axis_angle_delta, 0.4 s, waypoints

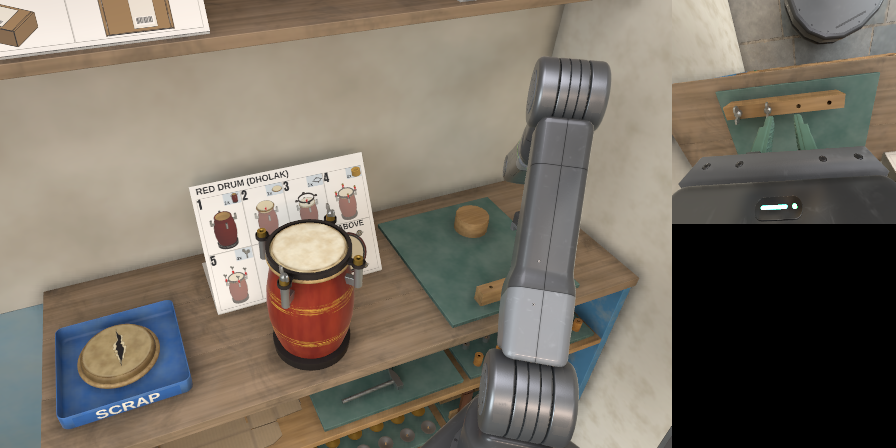R 313 -466 127, 0 0 -100, 37 93 0, 28. Base. Camera -112 510 967, 59 -52 -62, -66 -75 0

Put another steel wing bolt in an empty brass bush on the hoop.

position: -0.9 -3.1 -2.9; rotation: 0.00 0.00 -1.00 9.9
base: 0.0 0.0 0.0
